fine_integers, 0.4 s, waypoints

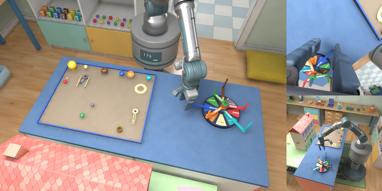R 564 246 136, -10 -4 -99, -89 -44 11, 40. Base. Camera 1154 190 1009, -54 -14 -83, -22 97 -1
56385,24620,13608,25923,-16065,-934,4002,0,0,0

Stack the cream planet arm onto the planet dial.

57752,18624,11846,21262,-22054,-1234,4002,0,-4,-1
